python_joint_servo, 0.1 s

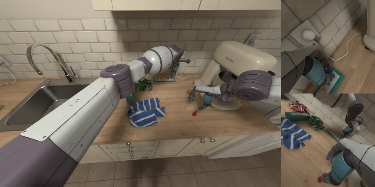R joints 68 93 -55 136 -118 52 -139, 518 -366 1014, -1 1 -100, 98 22 -1, 48, tips 21 23 153, 30 92 155, 6 92 154. L joints 103 -15 -82 40 58 -56 30, 884 -358 982, 1 0 -100, -87 50 0, 11, tips 22 -41 153, 31 -72 155, 5 -73 155. Torso joints 483. Base. Head -5 45. Camera 195 -7 1449, 70 -6 -71, -9 -100 0
right.servo_j([1.195, 1.632, -0.967, 2.379, -2.061, 0.901, -2.422])
right.gripper.move(0.048)
right.move_thumb(0.021, 0.023, 0.153)
right.move_index(0.030, 0.092, 0.155)
right.move_middle(0.006, 0.092, 0.154)
left.servo_j([1.793, -0.257, -1.431, 0.700, 1.015, -0.979, 0.523])
left.gripper.move(0.011)
left.move_thumb(0.022, -0.041, 0.153)
left.move_index(0.031, -0.072, 0.155)
left.move_middle(0.005, -0.073, 0.155)
torso.move(0.483)
base.move(0.000, 0.000, 0.000)
head.move(-0.086, 0.785)

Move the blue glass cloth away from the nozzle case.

right.servo_j([1.195, 1.632, -0.967, 2.379, -2.061, 0.900, -2.422])
right.move_thumb(0.022, 0.023, 0.153)
right.move_middle(0.006, 0.093, 0.154)
left.servo_j([1.781, -0.264, -1.433, 0.687, 1.004, -0.963, 0.523])
left.gripper.move(0.000)
left.move_thumb(0.024, -0.054, 0.149)
left.move_index(0.030, -0.062, 0.151)
left.move_middle(0.006, -0.071, 0.154)
